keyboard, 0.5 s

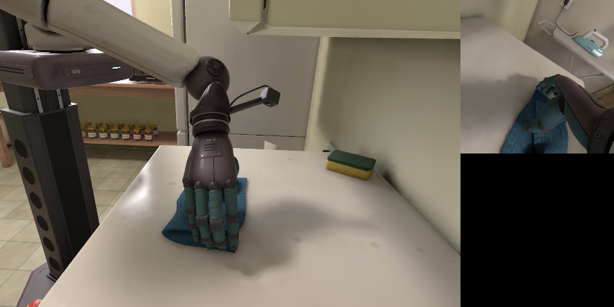R 8 266 354, 16 99 -6, -3 -5 -100, 80, tips 15 0 124, 21 95 126, 4 96 125, -12 96 121, -28 96 106. Camera 1135, 1 39 92, 100 -3 0

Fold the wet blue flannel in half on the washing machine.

> a12 r18 s7 i6 q3 j3 x35 thumb 0 15 0 index 0 -17 0 middle 0 -20 0 ring 0 -20 0 little 0 -19 2
